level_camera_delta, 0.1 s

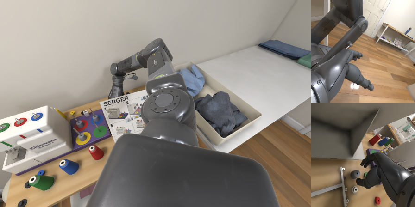R -210 600 500, 0 100 0, -18 0 -98, 44, tips 15 17 124, 23 76 125, 7 77 126, -10 40 66, -22 39 60. L 1 880 -423, 65 47 -60, -69 3 -73, 96, tips 15 12 123, 21 -106 124, 4 -106 125, -13 -107 122, -28 -104 102. Base. Head -77 49. Camera 1432, 1 75 66, 100 -1 0

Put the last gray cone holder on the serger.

R500511500500498500501t500500500m500500500r500500500l500500500 L500500500500500500500 B500500500 E501500
